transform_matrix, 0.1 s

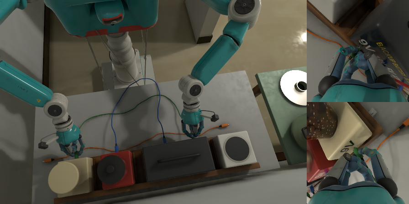R 635 -201 67, 67 0 -75, -75 0 -67, 0, tips 0 16 98, 11 0 124, 0 -16 74, -10 0 123. L 638 260 68, 66 3 -75, 75 4 67, 0, tips 0 -15 97, 9 0 123, 0 16 75, -6 0 122. Base. Camera 744 79 840, -33 6 -94, 16 99 1
right matrix: -0.001 -0.746 0.666 0.635 -1.000 0.005 0.004 -0.201 -0.006 -0.666 -0.746 0.067; gripper: 0.000; thumb: 0.000 0.016 0.098; index: 0.011 0.000 0.124; middle: 0.000 -0.016 0.074; ring: -0.010 0.000 0.123
left matrix: -0.050 0.746 0.664 0.638 0.999 0.035 0.035 0.260 0.003 0.665 -0.747 0.068; gripper: 0.000; thumb: 0.000 -0.015 0.097; index: 0.009 0.000 0.123; middle: 0.000 0.016 0.075; ring: -0.006 0.000 0.122
base: 0.000 0.000 0.000

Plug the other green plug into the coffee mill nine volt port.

right matrix: -0.002 -0.744 0.668 0.639 -1.000 0.006 0.004 -0.200 -0.007 -0.668 -0.744 0.064; thumb: 0.000 0.023 0.085; index: -0.001 0.000 0.117; middle: 0.000 -0.017 0.079; ring: 0.003 0.000 0.116
left matrix: -0.049 0.746 0.664 0.641 0.999 0.034 0.035 0.259 0.003 0.665 -0.747 0.063; thumb: 0.000 -0.023 0.085; index: -0.002 0.000 0.117; middle: 0.000 0.017 0.080; ring: 0.003 0.000 0.117
